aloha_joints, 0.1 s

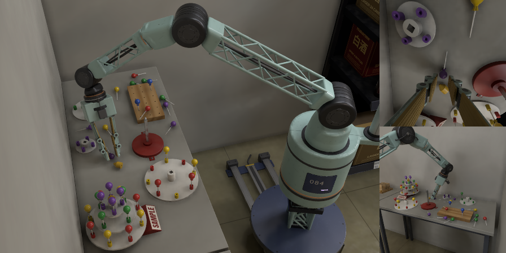R joints 90 57 70 23 69 45, 158 -887 40, 37 25 -90, -55 83 0, 34. Torso joints 50. Base. Camera 1372 -430 1397, -72 -7 -69, -11 99 0
[1.567, 0.995, 1.230, 0.406, 1.211, 0.785, 0.19, 0.050, 0.000, 0.000, 0.000]

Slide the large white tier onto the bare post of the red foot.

[1.552, 0.937, 1.307, 0.390, 1.168, 0.797, 0.25, 0.050, 0.000, 0.000, 0.000]
